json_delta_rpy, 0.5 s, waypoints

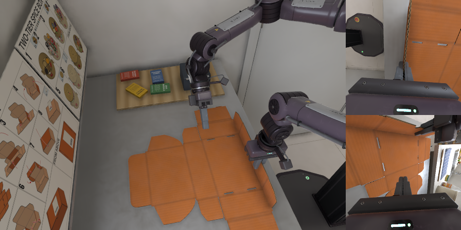R 579 -158 959, 0 69 -73, 0 73 69, 0. L 437 -4 903, 4 0 -100, 100 1 4, 2. Base. Camera 748 373 1653, -7 -65 -75, -99 16 -5

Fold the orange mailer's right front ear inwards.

{"right": {"position": {"x": -100.0, "y": -50.2, "z": 15.3}, "rotation": {"roll": 0.9, "pitch": 0.3, "yaw": 0.4}, "grip": 0.05}, "left": {"position": {"x": -12.6, "y": 4.7, "z": -1.6}, "rotation": {"roll": 0.1, "pitch": 0.3, "yaw": -0.1}, "grip": 0.00}}
